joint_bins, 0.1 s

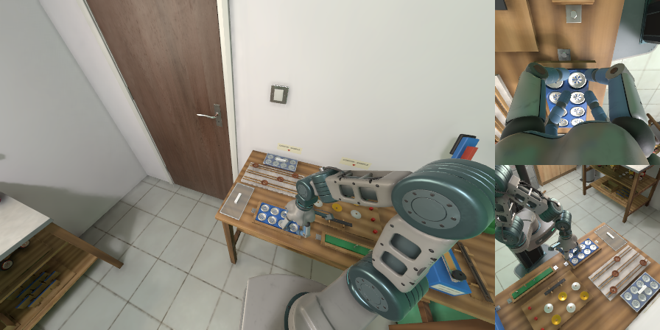R joints 54 -90 6 136 0 38 -86, 374 25 44, 0 0 -100, -53 85 0, 45, tips 0 -33 157, 31 0 157, 0 31 157, -31 0 157. Torso joints 541. Base. Camera 21 175 716, 71 11 -70, 15 -99 0

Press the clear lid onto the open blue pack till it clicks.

124 129 123 121 128 140 131 74 128 130 128 128 128 128 128 128 128 128 128 128 128 128 128 128
